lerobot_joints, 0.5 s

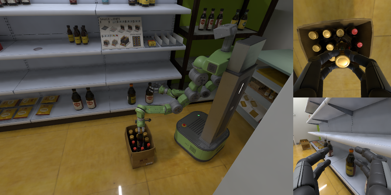R joints -51 8 11 72 83 31 -9, 571 232 556, 91 41 1, 41 -91 0, 64, tips 18 -40 147, 18 40 147, -18 40 146, -18 -40 146. L joints 66 5 31 65 44 -125 -52, 268 611 388, 0 1 -100, -87 50 0, 10, tips 21 12 143, 18 -14 145, -18 -16 145, -18 18 146. Torso joints 314. Base. Camera -497 1189 1489, 61 -51 -60, -62 -78 3
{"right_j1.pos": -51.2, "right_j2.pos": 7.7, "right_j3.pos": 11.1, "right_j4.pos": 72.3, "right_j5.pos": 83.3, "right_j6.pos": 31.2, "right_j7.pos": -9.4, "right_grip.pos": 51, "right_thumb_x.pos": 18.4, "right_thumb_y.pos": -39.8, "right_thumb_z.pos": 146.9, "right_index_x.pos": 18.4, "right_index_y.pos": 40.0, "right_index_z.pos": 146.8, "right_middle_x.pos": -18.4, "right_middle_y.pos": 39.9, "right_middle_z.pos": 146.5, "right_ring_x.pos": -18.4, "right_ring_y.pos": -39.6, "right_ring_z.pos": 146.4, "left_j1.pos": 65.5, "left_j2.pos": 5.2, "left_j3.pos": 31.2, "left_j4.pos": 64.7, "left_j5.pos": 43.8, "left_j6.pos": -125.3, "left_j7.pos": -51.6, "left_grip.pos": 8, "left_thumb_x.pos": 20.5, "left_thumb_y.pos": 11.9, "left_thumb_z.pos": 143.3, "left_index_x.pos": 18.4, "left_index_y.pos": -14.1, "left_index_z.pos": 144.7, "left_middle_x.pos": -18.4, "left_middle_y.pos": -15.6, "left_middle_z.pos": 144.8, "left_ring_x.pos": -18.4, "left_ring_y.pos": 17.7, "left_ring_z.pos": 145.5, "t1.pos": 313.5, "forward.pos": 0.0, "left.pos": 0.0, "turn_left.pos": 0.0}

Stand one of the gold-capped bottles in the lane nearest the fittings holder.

{"right_j1.pos": -51.1, "right_j2.pos": 7.6, "right_j3.pos": 11.2, "right_j4.pos": 72.4, "right_j5.pos": 83.3, "right_j6.pos": 31.1, "right_j7.pos": -9.4, "right_grip.pos": 51, "right_thumb_x.pos": 18.2, "right_thumb_y.pos": -39.5, "right_thumb_z.pos": 146.9, "right_index_x.pos": 18.4, "right_index_y.pos": 40.3, "right_index_z.pos": 146.8, "right_middle_x.pos": -18.4, "right_middle_y.pos": 40.3, "right_middle_z.pos": 146.4, "right_ring_x.pos": -18.4, "right_ring_y.pos": -39.9, "right_ring_z.pos": 146.5, "left_j1.pos": 65.5, "left_j2.pos": 0.1, "left_j3.pos": 57.9, "left_j4.pos": 57.3, "left_j5.pos": 65.1, "left_j6.pos": -154.1, "left_j7.pos": -30.3, "left_grip.pos": 0, "left_thumb_x.pos": 18.7, "left_thumb_y.pos": -13.5, "left_thumb_z.pos": 127.5, "left_index_x.pos": 18.4, "left_index_y.pos": 26.3, "left_index_z.pos": 115.9, "left_middle_x.pos": -18.4, "left_middle_y.pos": 25.9, "left_middle_z.pos": 115.9, "left_ring_x.pos": -18.4, "left_ring_y.pos": -26.4, "left_ring_z.pos": 115.6, "t1.pos": 313.8, "forward.pos": 0.0, "left.pos": 0.0, "turn_left.pos": 0.0}
